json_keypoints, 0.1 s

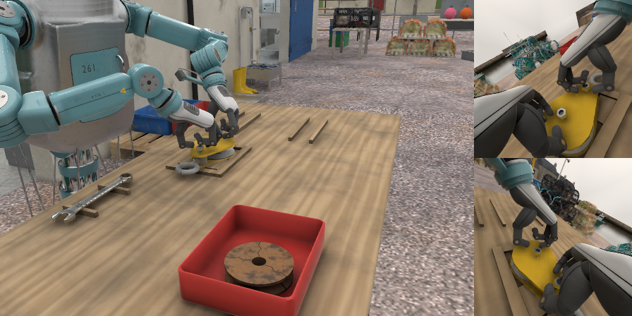R 519 -113 901, -11 24 -96, 88 48 1, 13, tips 17 27 106, 17 67 108, 6 43 74. L 530 -26 900, -8 -25 -97, -95 33 0, 13, tips 17 -27 107, 17 -66 108, 6 -43 74. Base. Camera 970 -929 1243, -37 85 -37, 92 39 -2
{"right": {"points": [532.8, -141.8, 1016.3, 504.6, -121.3, 900.3, 533.6, -105.6, 900.7], "thumb": [17.2, 27.1, 106.4], "index": [17.2, 66.9, 107.6], "middle": [6.4, 43.4, 73.9]}, "left": {"points": [540.3, 4.1, 1015.6, 514.8, -20.3, 899.8, 545.6, -31.0, 899.8], "thumb": [17.2, -27.2, 106.7], "index": [17.3, -66.4, 108.2], "middle": [6.5, -43.3, 73.7]}, "base": [0.0, 0.0, 0.000]}

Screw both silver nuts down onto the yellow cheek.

{"right": {"points": [521.4, -155.8, 1016.0, 495.2, -132.7, 900.0, 526.1, -120.6, 900.2], "thumb": [17.7, 26.7, 106.4], "index": [17.1, 66.8, 107.6], "middle": [6.4, 43.5, 73.7]}, "left": {"points": [523.3, -9.0, 1015.7, 497.7, -33.4, 899.8, 528.4, -44.0, 899.8], "thumb": [16.9, -26.7, 106.4], "middle": [6.5, -43.3, 73.9]}}
